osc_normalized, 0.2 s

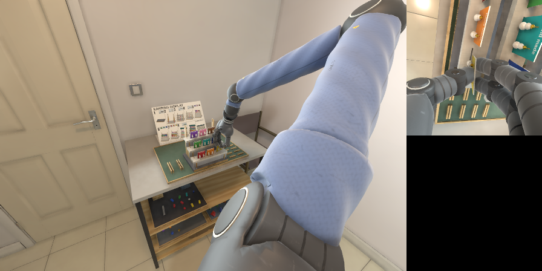R 387 -860 142, 25 -12 -96, 87 -41 28, 0, tips 0 -9 175, 15 8 177, -15 8 177. Base. Head -62 28. Camera 94 -90 654, 41 -77 -48, -88 -47 0

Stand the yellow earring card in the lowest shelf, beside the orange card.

[-0.001, -0.005, -0.020, 0.001, 0.000, 0.007, 1.00, 0.000, 0.000, 0.000, 0.000, 0.000, 0.000, 0.000, 0.000, 0.000, 0.000, 0.000, 0.000, 0.000, 0.000]
